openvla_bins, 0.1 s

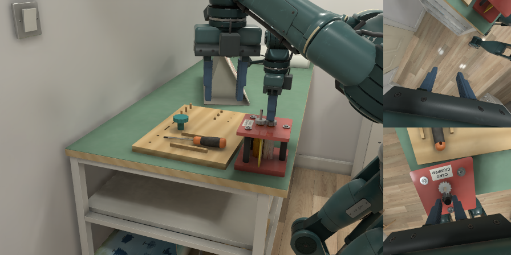R 221 -38 1025, -1 92 39, 30 -37 88, 26. L 59 -62 675, -2 92 40, 100 0 5, 46. Base. Camera 1310, 1 -92 -39

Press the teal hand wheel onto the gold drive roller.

128 127 127 128 128 128 60 128 128 128 128 128 128 107 128 128 128
